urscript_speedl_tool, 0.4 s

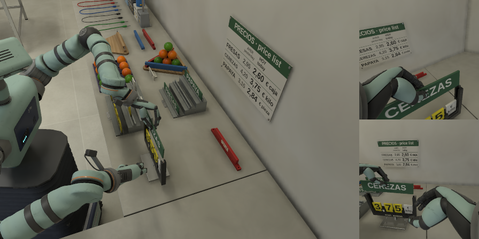R -116 686 480, -8 71 70, 99 0 11, 24, tips 13 21 104, 18 57 105, 3 57 106. L -64 684 656, 25 83 -49, -94 9 -33, 0, tips 14 -32 104, 18 -45 105, 3 -44 104. Base. Camera 922, 3 70 71, 100 -5 0

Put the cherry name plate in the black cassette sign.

speedl(in_tool([0.000, 0.000, 0.000, 0.00, 0.00, 0.00]), a=5) # right
rq_move(179) # right
set_thumb([0.000, 0.000, 0.000]) # right
set_index([0.000, 0.000, 0.000]) # right
set_middle([0.000, 0.000, 0.000]) # right
speedl(in_tool([-0.014, 0.000, 0.019, 0.08, 0.00, 0.09]), a=5) # left
rq_move(255) # left
set_thumb([0.000, 0.000, 0.000]) # left
set_index([0.000, 0.000, 0.000]) # left
set_middle([0.000, 0.000, 0.000]) # left
set_base([0.000, 0.000, 0.000])
